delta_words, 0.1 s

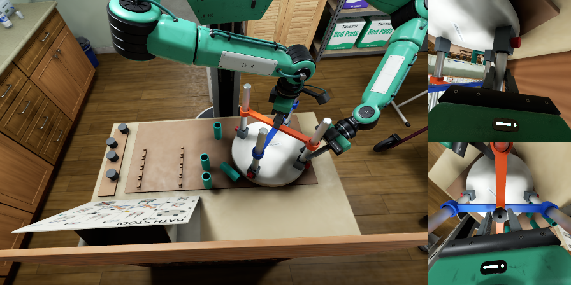R 183 540 433, 0 100 -1, -42 -1 -91, 36. L 283 637 356, -80 50 -33, 38 0 -92, 23. Base. Camera 766, -5 84 54, 100 5 0

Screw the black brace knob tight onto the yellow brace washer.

R right 0 close 1 L right 0 tipaway 0 close 2 B500500500
